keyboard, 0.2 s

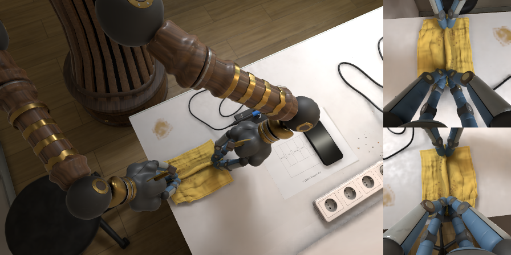R -20 721 80, 54 82 21, -29 41 -87, 2, tips 0 -11 182, 12 -1 184, 2 11 183, -13 -2 183. L 128 722 144, -53 82 -22, -81 -41 42, 5, tips 0 13 182, 14 0 183, 2 -12 182, -11 1 182. Camera 1496, 5 94 33, 100 -6 0

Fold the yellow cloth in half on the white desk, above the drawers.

R> r8 s1 x2 thumb 0 3 -2 index -5 -1 -3 middle 0 -5 -2 ring 1 0 -5 L> d1 r7 s1 x5 thumb 0 -2 1 index 1 0 -1 middle 0 2 -1 ring -1 0 -2
